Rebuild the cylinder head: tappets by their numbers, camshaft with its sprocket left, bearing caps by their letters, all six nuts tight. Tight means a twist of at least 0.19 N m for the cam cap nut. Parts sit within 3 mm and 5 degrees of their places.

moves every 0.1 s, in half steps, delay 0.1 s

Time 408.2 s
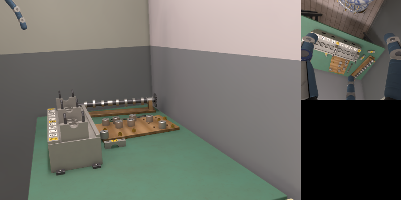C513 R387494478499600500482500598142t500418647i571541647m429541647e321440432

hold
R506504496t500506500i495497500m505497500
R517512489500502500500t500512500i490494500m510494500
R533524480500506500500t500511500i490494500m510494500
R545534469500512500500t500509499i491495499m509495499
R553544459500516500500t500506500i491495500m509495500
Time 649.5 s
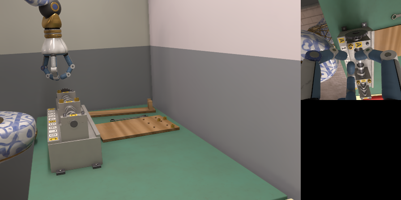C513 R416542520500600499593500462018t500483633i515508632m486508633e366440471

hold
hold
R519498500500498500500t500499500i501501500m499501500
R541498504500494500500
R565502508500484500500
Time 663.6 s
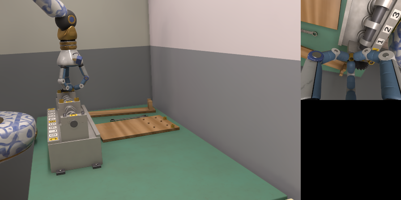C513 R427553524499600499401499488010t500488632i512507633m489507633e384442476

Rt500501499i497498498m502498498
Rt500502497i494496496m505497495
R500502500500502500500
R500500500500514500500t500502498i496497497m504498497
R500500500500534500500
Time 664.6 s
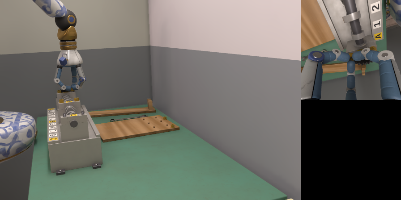C513 R427553524499600500418500558008t500489632i512506632m491506632e383442477

R500500500500604500500
R500500500500604500500
R500500500498606499500
R500500500498606499500
R500500500500606500500
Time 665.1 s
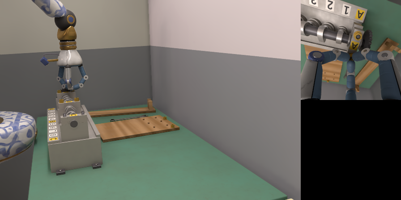C513 R427553524500600499504501600007t500488632i511506632m491506632e382442478

R500500500502604501500
R501500503500604500500
R501500503500606500500
R502500501500604500500
R500500500500604500500
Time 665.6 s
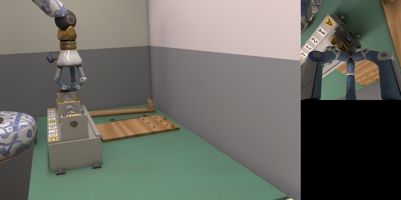C513 R427553524499600500586501551007t500488632i510505632m490505632e381442479

R501500503500606500500
R501500503500604500500
R502500501500604500500
R502500501500604500500
R502500501500606500500
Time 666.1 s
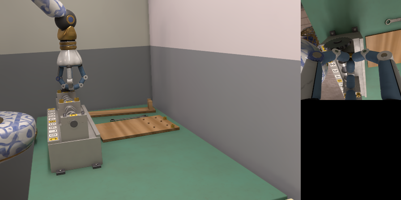C513 R427553524499600500590501455007t500488632i510506632m490505632e381442479

R502500501500606500500
R502500501500604500500
R501500503498604499500t500504498i496498498m506497496
R502500501498604499500
R502500501500606500500
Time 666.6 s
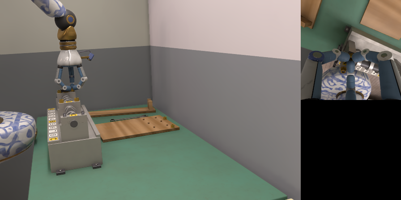C513 R427553524499600499511499401007t500489632i510506632m490506633e380442480

R502500501500600500500t500503499i497498498m505497497
R502500501500566500500t500501499i499499499m502499499
R502500501500528500500t500499500i501500500m499500500
R502500501500496500500t500498500i501501500m499500500
R500500500500470500500t500497500i502501500m498501500
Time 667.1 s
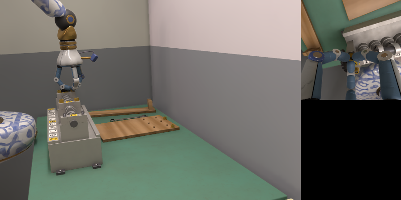C513 R427553524499600500453499412009t500489632i510506632m489507633e380442480

R500500500500436500500t500497500i502501500m498501499
R500498500500410500500t500497500i503501500m498501499
R500498500500400500500i502501500
R500500500500398500500
R500500500500396500500t500499500i501501500m499501500
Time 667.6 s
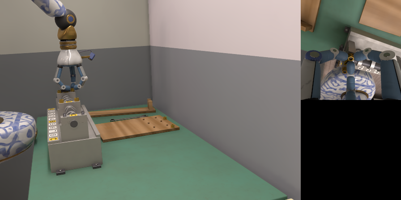C513 R427553524499600499523500403015t500484632i513508632m486508632e380441480

R501500498500396500500
R501500498500396500500
R500500500500398500500t500499501
R500500500500398500500
R500498500500396500500
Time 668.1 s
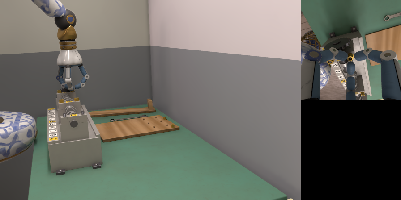C513 R427553524500600499594500465018t500483632i514509632m485509632e380441479

R500498500499396502500
R500500500499396502500
R500500500500398500500
R500500500500398500500
R500500500500398500500
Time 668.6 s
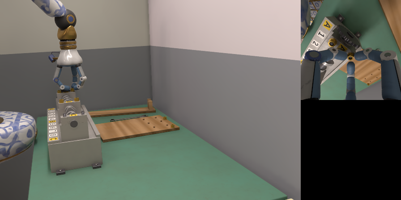C513 R427553524500600499581501559018t500483633i514509632m485509632e381442479

R500500500500396500500e507500492
R500498500500396500500
R501500498500398500500
R500500500499398502500
R500500500499398502500
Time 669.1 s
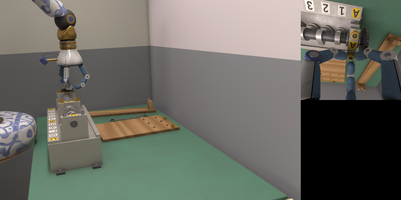C513 R427553524500600499496501600018t500483633i514509632m485509632e382442478

R500500500500396500500
R500498500500396500500
R500498500500398500500
R500500500502398501500
R500500500502398501500
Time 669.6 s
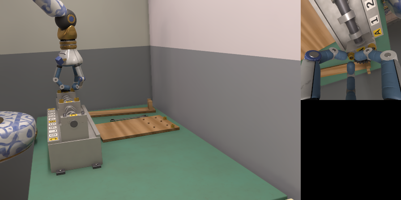C513 R427553524499600499415500553018t500483633i514509632m485509632e383442477

R500502500500402500500t500503500i498498500m502499500
R500502500500426500500t500505500i496497500m504498500
R500502500500454500500t500505500
R500500500500478500500t500505500i496498500m504497500
Rt500504500i501500500m504497500
